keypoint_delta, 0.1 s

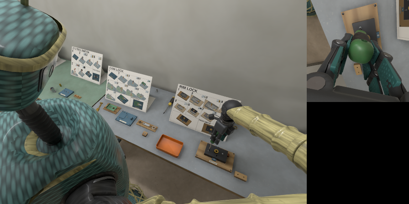R 329 760 468, -3 100 -1, 85 3 53, 31. Base. Camera 976, -2 71 71, 100 3 0

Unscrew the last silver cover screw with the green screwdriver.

R503504506523501489481500505 B500500500
